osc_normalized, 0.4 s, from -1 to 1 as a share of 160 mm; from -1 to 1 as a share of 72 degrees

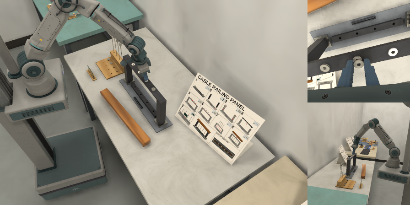R 605 -136 250, 17 1 -99, -6 100 0, 20. Base. Camera 350 -1079 1220, 19 60 -77, 95 -31 0

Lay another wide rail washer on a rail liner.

[0.008, -0.010, -0.004, 0.000, 0.000, 0.000, 0.74, 0.000, 0.000, 0.000]
